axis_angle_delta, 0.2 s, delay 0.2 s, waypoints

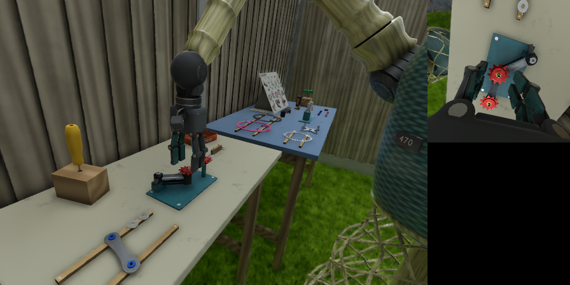R 663 -116 100, 0 0 -100, 86 -52 0, 54. Camera 609 415 369, -2 -93 -38, -100 0 6

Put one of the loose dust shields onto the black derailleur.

position: 1.8 2.5 2.8; rotation: -0.85 0.53 0.01 5.4; gripper: 3.4
